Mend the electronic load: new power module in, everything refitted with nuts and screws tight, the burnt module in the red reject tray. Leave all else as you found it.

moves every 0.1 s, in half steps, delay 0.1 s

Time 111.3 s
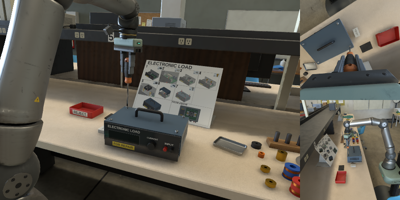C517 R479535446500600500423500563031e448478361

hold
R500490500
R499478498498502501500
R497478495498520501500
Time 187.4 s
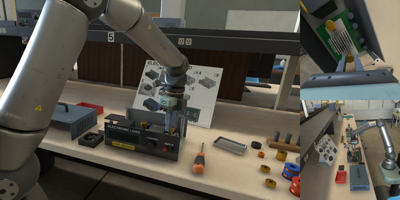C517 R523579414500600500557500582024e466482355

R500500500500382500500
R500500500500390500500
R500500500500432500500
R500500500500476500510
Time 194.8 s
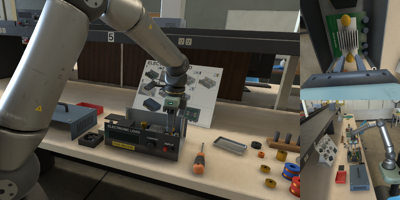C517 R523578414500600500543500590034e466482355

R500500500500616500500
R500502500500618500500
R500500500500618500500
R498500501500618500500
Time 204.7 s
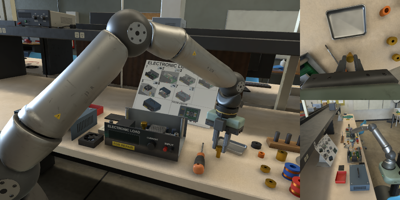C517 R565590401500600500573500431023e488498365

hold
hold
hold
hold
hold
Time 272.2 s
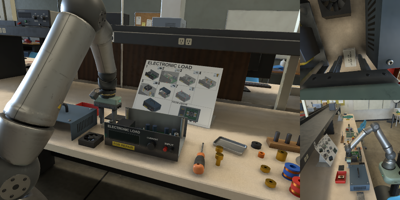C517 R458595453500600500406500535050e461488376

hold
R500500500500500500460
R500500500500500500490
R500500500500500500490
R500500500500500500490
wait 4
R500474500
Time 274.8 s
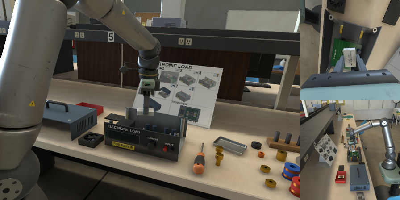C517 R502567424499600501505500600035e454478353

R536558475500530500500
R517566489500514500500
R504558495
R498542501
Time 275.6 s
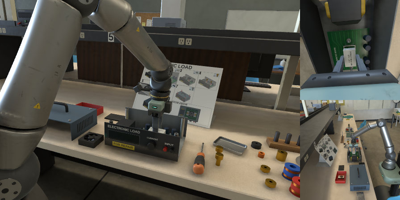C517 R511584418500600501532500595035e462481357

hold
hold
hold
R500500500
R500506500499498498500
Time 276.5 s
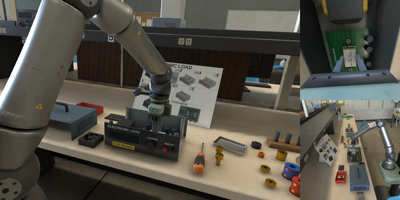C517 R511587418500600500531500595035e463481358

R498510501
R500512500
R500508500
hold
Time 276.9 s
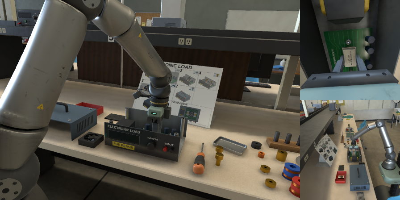C517 R511590418500600500531500595035e464482358

R500502500
hold
hold
R500502500500500500511
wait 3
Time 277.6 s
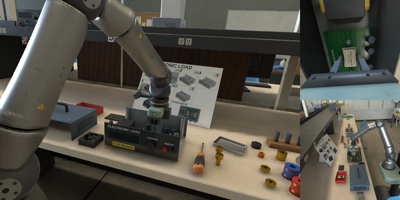C517 R511590418500600500531500595046e464482359

R500486500
R500462500
R500434500
R500410500
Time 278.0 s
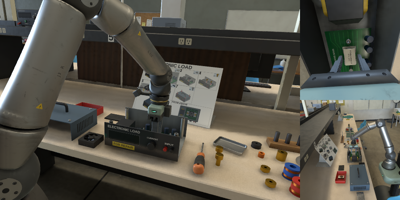C517 R511586418500600500531500595046e462481357

R492404502500500500526
R479414507
R453440515
R424474524
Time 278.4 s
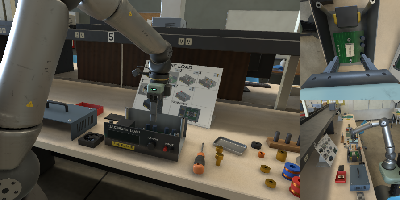C517 R509567419500600500531500595072e455478353

R404494528
R397500530
R397500530
R397502532
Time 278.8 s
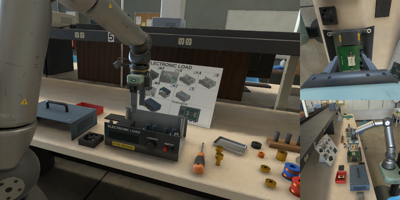C517 R489563425501600500531500595072e446476350

R397500532
R398500531
R397500530
R397500530
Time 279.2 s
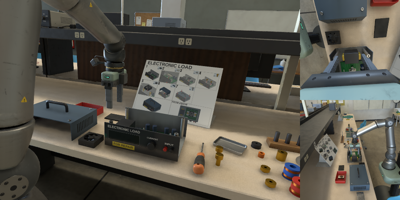C517 R467563432501600500531500595072e440475350

R397500530
R397500532
R397500532
R398502531
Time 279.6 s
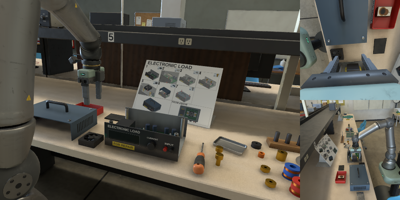C517 R444563438501600500531500595072e438475353

R398500531
R396500531
R397500530e504514548
R397502530
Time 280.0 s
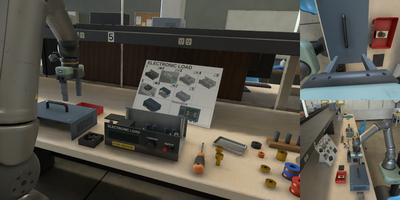C517 R421563445501600500531500595072e438477361

R398502531499502503500
R396500531
R398500531500500500500
R397500532
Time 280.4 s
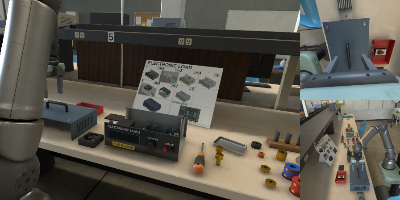C517 R399564452500600499531501595072e436482373

R396502531
R397500530
R398500531
R398502531
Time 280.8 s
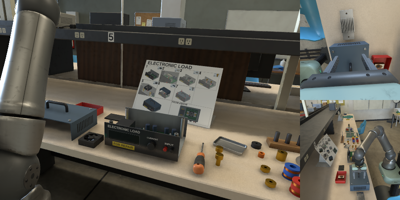C517 R376563459500600499531501595072e428489387

R408512528
R425530521
R453554515
R481576506
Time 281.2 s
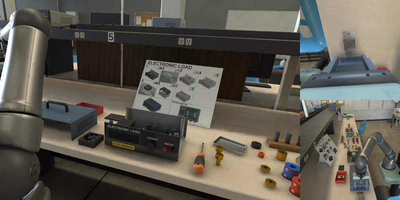C517 R356567465500600499531501595072e416499398

R497576502
R500556500
R502530499
R502512499
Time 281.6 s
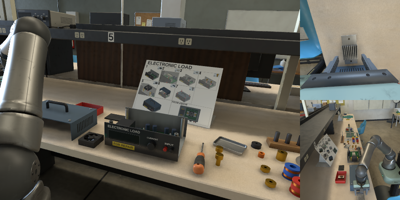C517 R353581465500600499531501595072e414503402

hold
hold
hold
R498516501
R498532501
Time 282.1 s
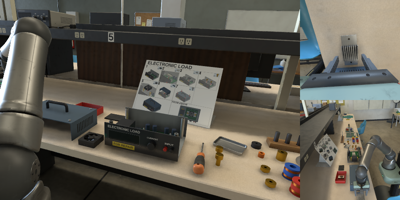C517 R354583465500600500531500595072e414503402

R498540501
R500538500
R500534500
R500526500
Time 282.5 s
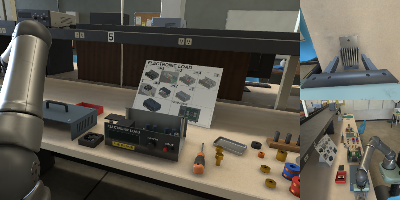C517 R353591466500600500531500595072e414505404

hold
R499504498
R500500500501500502460
R500500500500500500460
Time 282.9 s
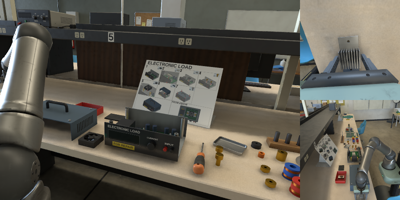C517 R353594465500600500531500595072e413506405

R500500500500500500460
R500500500500500500490
R502500499500500500490
R500500500500500500490
hold
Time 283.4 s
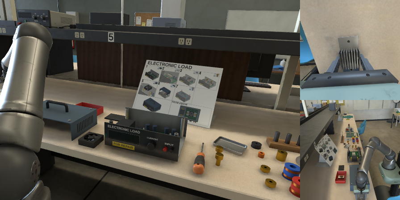C517 R353594465500600500531500595059e414506405

hold
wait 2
R500474500
R500446500
R500418500
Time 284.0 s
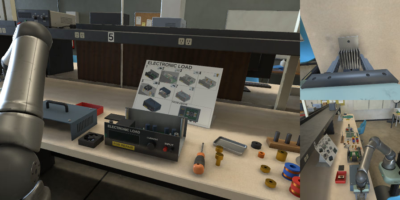C517 R353591466500600500531500595059e414506404

R500400500
R502392499
R507400496
R532428491e526474476
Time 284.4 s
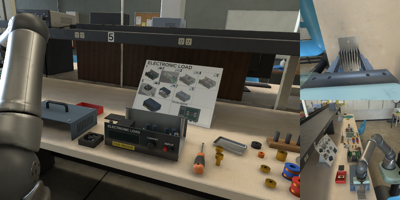C517 R354569465500600500531500595059e414501399

R561456482e546464468
R585480476e555456455
R595492470500500500500e558454447
R602498469
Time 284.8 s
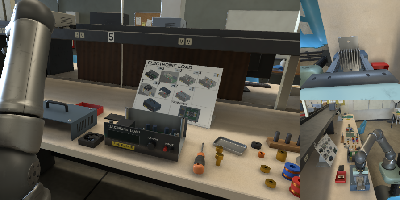C517 R368561461500600500531500595059e423493392

R602500469
R602498469
R602498469
R602498469
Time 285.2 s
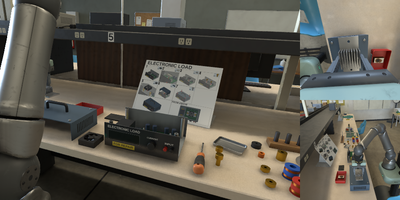C517 R391561454500600500531500595059e433484379

R603498470
R603498470
R602500469
R602500469
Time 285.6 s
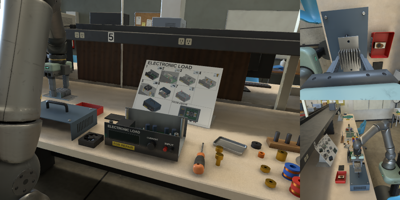C517 R413561447499600500531500595059e438478365

R602498469
R600498470
R603498470
R603498470
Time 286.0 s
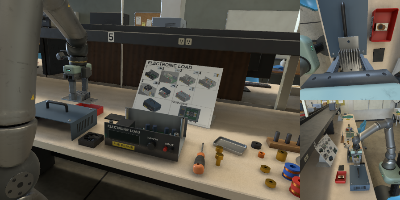C517 R435561440499600500531500595059e438476355

R602498469
R602500469
R602500469
R602498469
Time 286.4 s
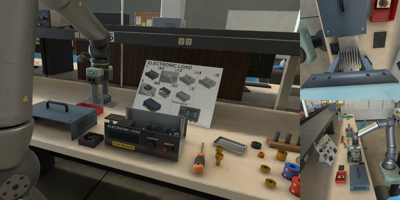C517 R458561434499600500531500595059e439475350

R602498469
R600500470
R600500470
R603498470
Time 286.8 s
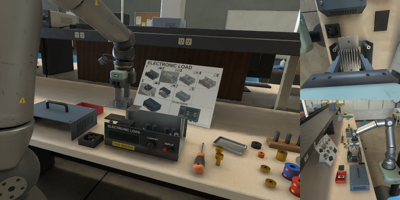C517 R480561427499600500531500595059e442475349

R602498469
R600500470
R594506471501502497500
R571530479
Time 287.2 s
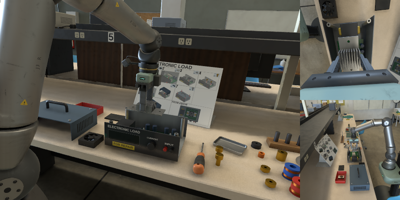C517 R502561420499600500531500595059e449476351

R543552487
R519560494500500500500
R506552499e524508507
R500536500
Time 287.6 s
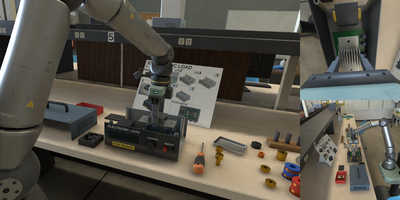C517 R511572417500600500532500595059e456479354

R498522501
R497514499
R498512501
R500506500
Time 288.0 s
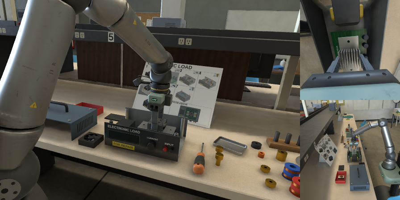C517 R511578417500600500532500595059e459479354

hold
hold
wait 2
R499502503
R500508504
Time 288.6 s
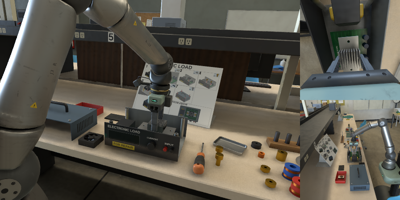C517 R511578418500600500532500595059e459480355

R500510504
R501508502
R500508500
R500508500
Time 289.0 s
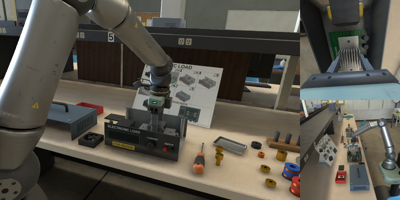C517 R511580418500600500532500595059e460480356

R500508500
R500508500
R500510500
R500510500
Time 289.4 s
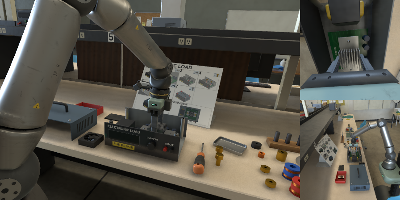C517 R511582418500600500532500595059e461480356

R500508500
R500508500
R500508500
R500508500
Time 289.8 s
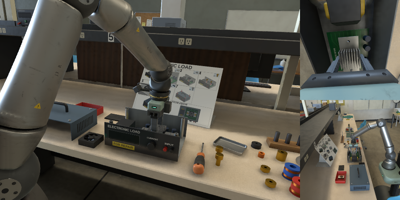C517 R511584418500600500532500595059e462481357

hold
hold
R500498500
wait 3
R500500500500500500511
hold
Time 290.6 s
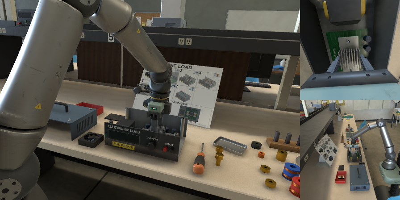C517 R511585418500600500532500595059e462481357

hold
hold
R500492500
R500474500
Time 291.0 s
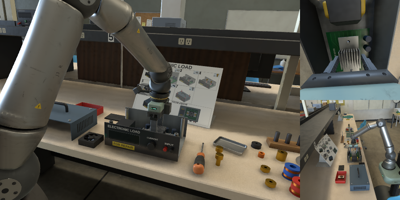C517 R511585418500600500532500595070e462481357

R502450499
R503426498500498500500
R518424495500496500468
R549454484498492501500
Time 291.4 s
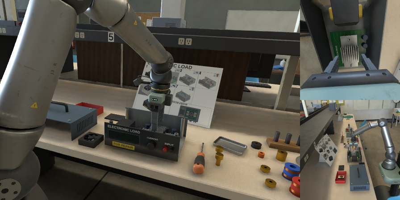C517 R511575418500600500531499595070e458479354

R578484475498488501500
R592498472500486500500
R594500471500486500500
R595502470500486500500
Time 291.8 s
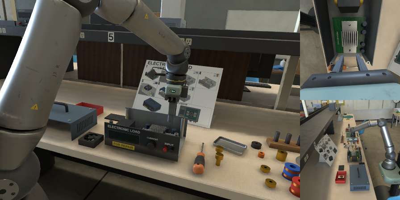C517 R526568414500600500524500597038e464481354

R595502470500486500500
R597500469500486500500
R595502470500486500500
R594502471501486497500
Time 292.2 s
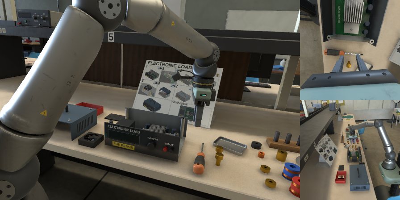C517 R547568407499600500513500599038e477487355

R580512476501488497500
R553534484500492500500
R529548491500494500500
R510542497
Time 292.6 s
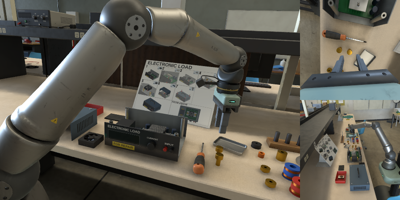C517 R564572402499600500504500600038e488495355

R502528499
hold
hold
R498500501
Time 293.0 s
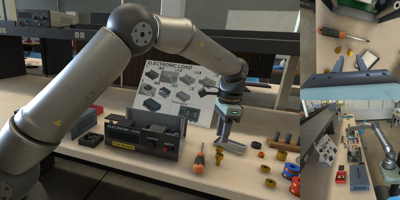C517 R565579401500600500503500600038e491497356

hold
R500506500
R500520500
R499534498
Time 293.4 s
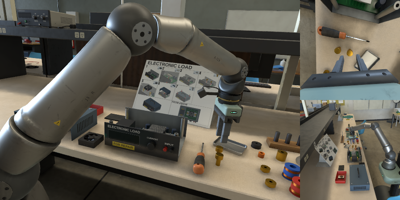C517 R565579401500600500503500600038e491497356

R499540498
R502536499
R502530499
R500522500
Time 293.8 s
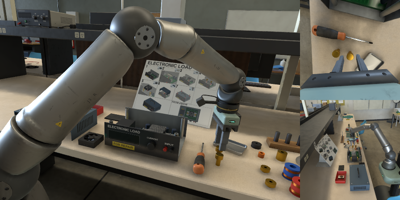C517 R565587401500600500503500600038e492499356

hold
R500502500
R500500500499500498462
hold
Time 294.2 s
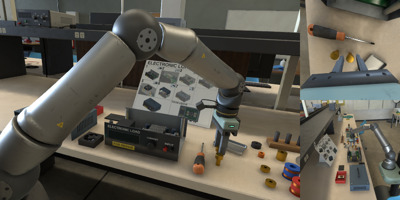C517 R565590401500600500503500600038e493499356

R500500500500500500500
hold
hold
hold
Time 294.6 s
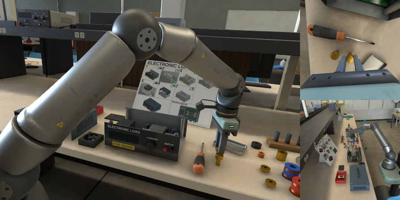C517 R565590401500600500503500600024e493499357

R500476500
R500448500
R498420501
R498406501
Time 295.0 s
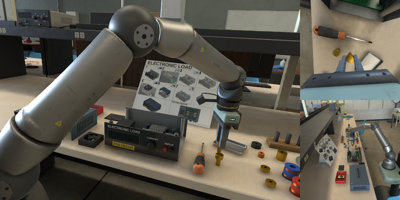C517 R565582401500600500503500600024e492498356

R492404502
R479418507500496500500
R450448517500490500500
R421476526500484500500
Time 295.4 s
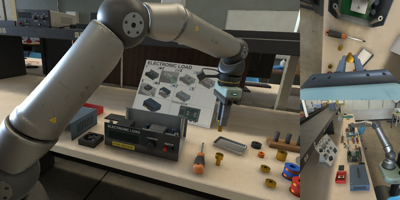C517 R562563402501600500501500600024e486493355

R405494530500482500500
R402498529498480501500
R400500530499480503500
R403502531501480502500
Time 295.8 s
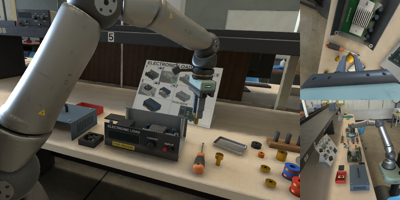C517 R541562409501600500486500599024e473485353

R414512527500484500500
R430524523500488500500
R459536513501492502500
R486542503
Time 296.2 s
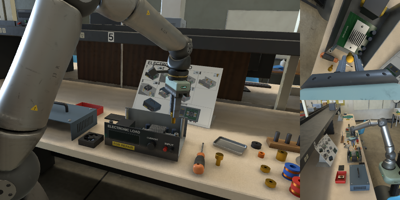C517 R524566414501600500475500597024e463480352

R500536500
R502522499
R502514499
R500512500
